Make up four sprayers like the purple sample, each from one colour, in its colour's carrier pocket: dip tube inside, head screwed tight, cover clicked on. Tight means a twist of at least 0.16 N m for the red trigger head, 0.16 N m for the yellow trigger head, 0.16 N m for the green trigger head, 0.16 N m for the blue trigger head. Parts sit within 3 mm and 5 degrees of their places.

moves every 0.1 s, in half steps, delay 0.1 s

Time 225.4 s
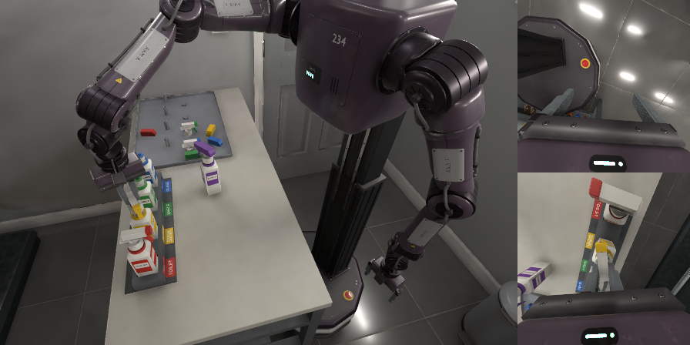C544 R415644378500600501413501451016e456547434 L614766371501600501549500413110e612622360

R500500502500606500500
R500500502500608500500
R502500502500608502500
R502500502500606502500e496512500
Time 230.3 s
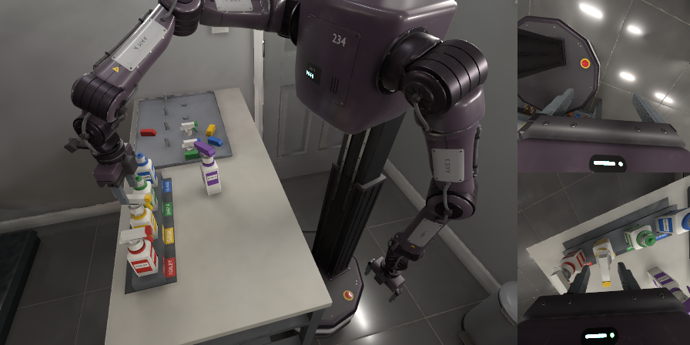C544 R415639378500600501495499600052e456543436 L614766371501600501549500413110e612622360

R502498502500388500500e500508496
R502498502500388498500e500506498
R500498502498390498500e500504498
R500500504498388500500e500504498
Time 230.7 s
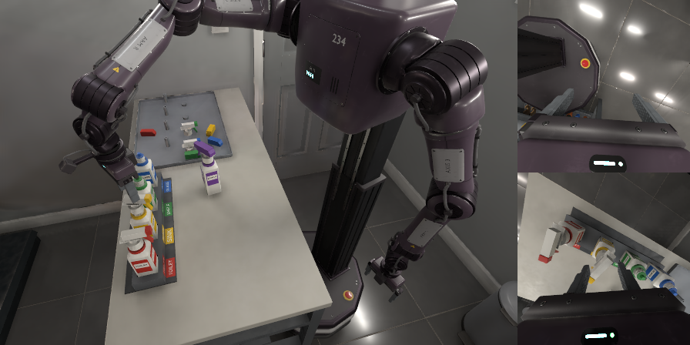C544 R415639378500600501421500561052e456543436 L614766371501600501549500413110e612622360

R502500504500388500500e500504498
R502498502500388500500e502502494
R502498502500388500500e502502494
R504500502500390500500e500502500
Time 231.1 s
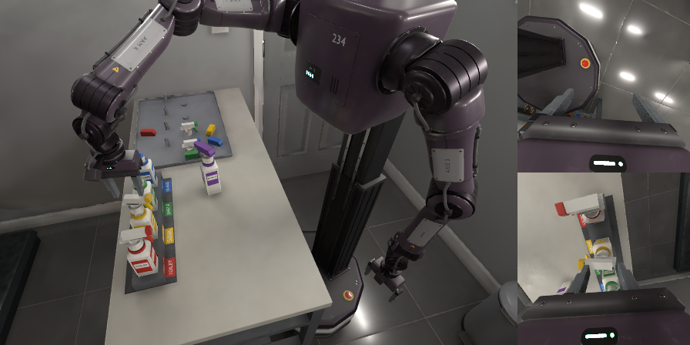C544 R415639378500600500405500469052e456543436 L614766371501600501549500413110e612622360

R502502502500398500500
R502508502500410500500
R502518502500426500500
R502526504500442500460
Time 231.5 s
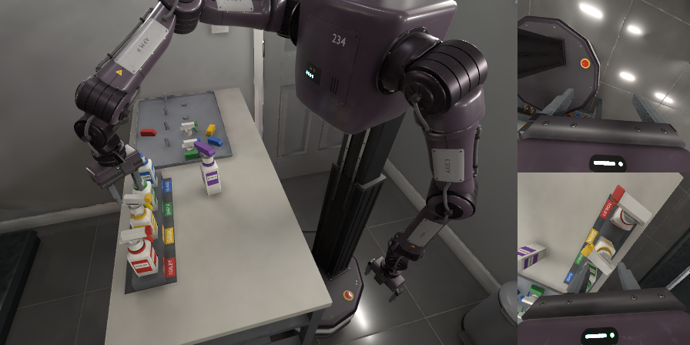C544 R415640378500600500442500419052e457542435 L614766371501600501549500413110e612622360

R502524504500462500460
R502516502500480500460
R502506502498492500500
hold
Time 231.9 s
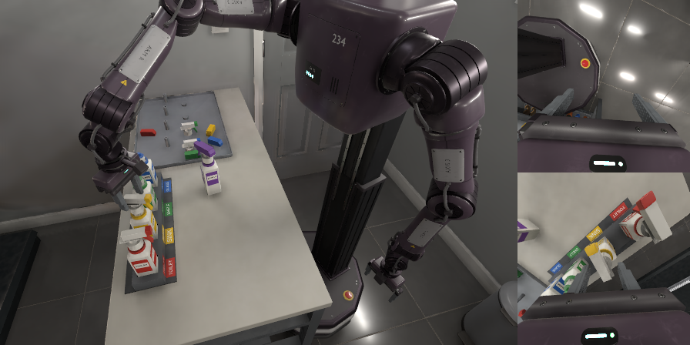C544 R415645378500600501464501407051e457543433 L614766371501600501549500413110e612622360

R500498504500500500460
R502498502500500500471
hold
hold
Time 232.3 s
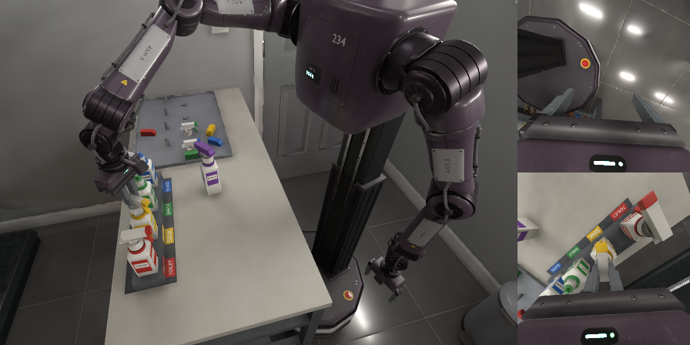C544 R415645378500600500465500406016e457543434 L614766371501600501549500413110e612622360

hold
R500498502500522500500
R500498502500546500500
R502500502500568500500
R502500502500586502500
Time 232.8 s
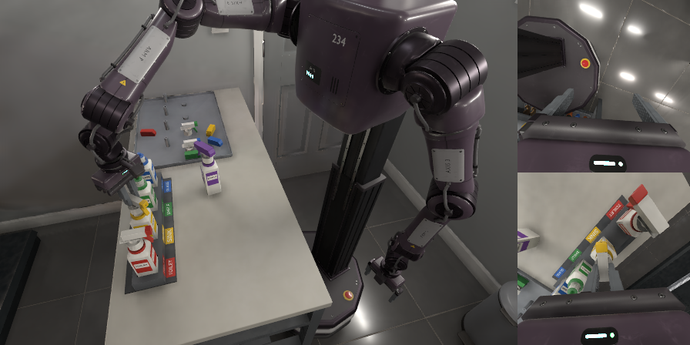C544 R415645378500600501443501418016e457545434 L614766371501600501549500413110e612622360

R502500502498598502500
R502500502498604500500
R500500502498606500500
R500500502500606502500
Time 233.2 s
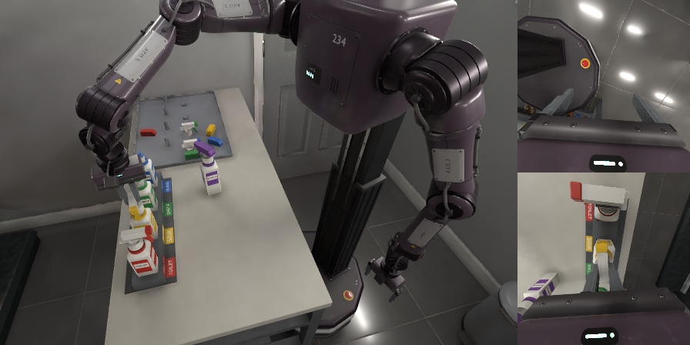C544 R415645378500600501402500480016e455550435 L614766371501600501549500413110e612622360

R502500502500606502500
R500500502498606502500
R500500502498608502500
R500500502500608502500e502504496
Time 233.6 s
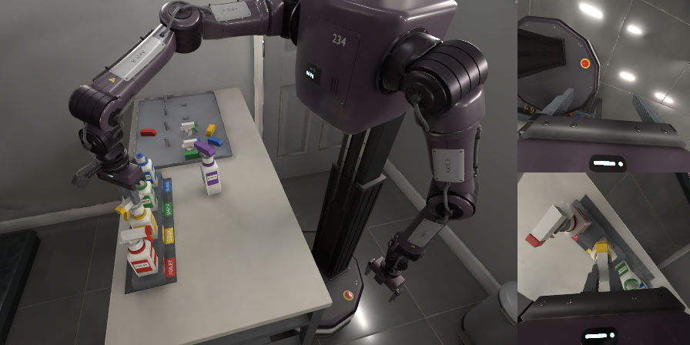C544 R415645378500600501413500549016e455554436 L614766371501600501549500413110e612622360

R500500502500606502500
R500500502500606502500e502498498
R500500502500608502500e500494496
R500500502500608502500
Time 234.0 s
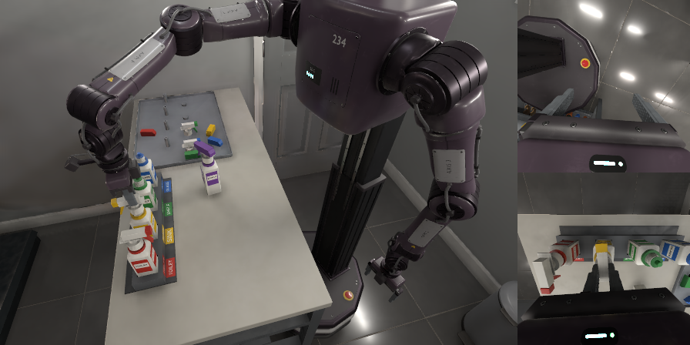C544 R415645378501600500478500597016e455555436 L615766371501600501549500413110e612622360

R500500502500606502500e500504498
R500498502500606502500e502498498
R500498502500608502500e500498498
R500500502500608502500
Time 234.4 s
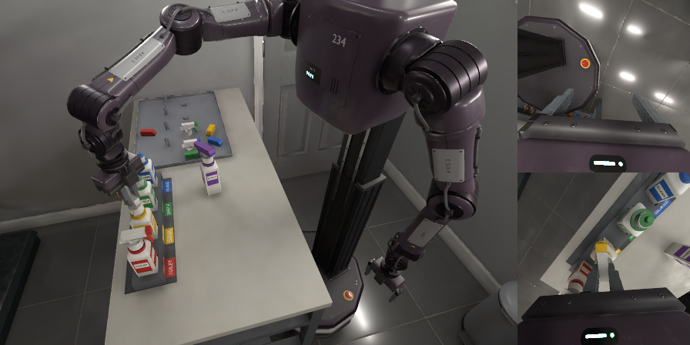C544 R415646378501600500557499582016e455555436 L615766371501600501549500413110e612622360

R500500504500606502500e500502498
R500498504500606502500e502496496 Le502500498
R500498504500608502500e500498498
R502498502500608500500e502502494 Le506500495
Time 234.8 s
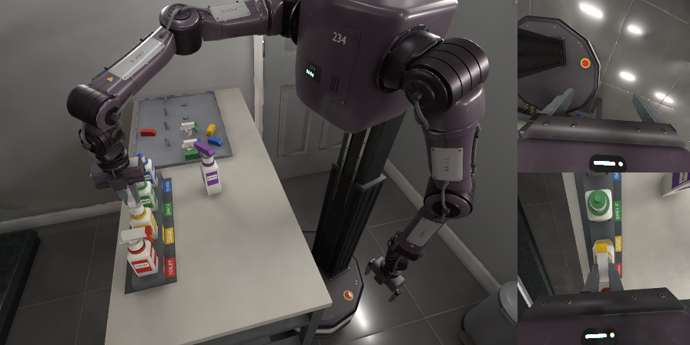C544 R415646378500600500599500514016e455555436 L614766371501600501549500413110e611622360

R502500502500608500500e500502494
R502500502502606502500e505504492
R502498502500606502500e500502496
R502498504500606500500e502500496 Le500500500
